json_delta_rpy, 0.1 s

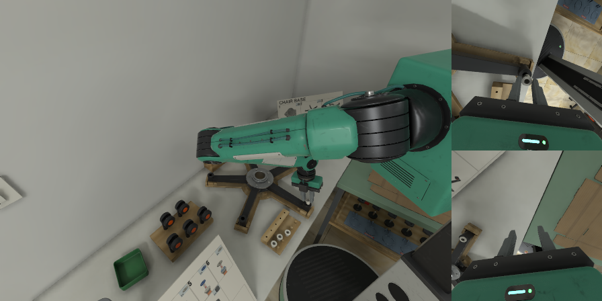R 452 -207 167, 0 0 -100, -45 -89 0, 47. L 262 150 98, -21 -14 -97, -78 -58 25, 22. Base. Camera -168 610 852, 74 -19 -65, -30 -95 -5

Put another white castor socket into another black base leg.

{"left": {"position": {"x": 0.0, "y": 0.0, "z": -1.9}, "grip": 0.00}}
